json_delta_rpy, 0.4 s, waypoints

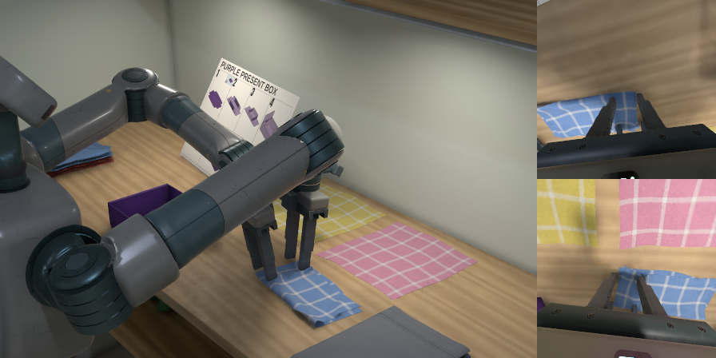R 652 -5 820, -14 1 -99, -15 -99 1, 49. L 571 6 820, 17 -4 -99, 15 99 -2, 48. Base. Camera -381 -1306 1754, 54 73 -41, 79 -61 -3

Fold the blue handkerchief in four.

{"right": {"position": {"x": 1.1, "y": -2.7, "z": 3.9}, "rotation": {"roll": -1.4, "pitch": -1.5, "yaw": 0.1}}, "left": {"position": {"x": -2.1, "y": -6.5, "z": 4.0}, "rotation": {"roll": -1.6, "pitch": -1.7, "yaw": 0.0}}, "base": {"forward": 0.0, "left": 0.1, "turn_left": 0.0}}
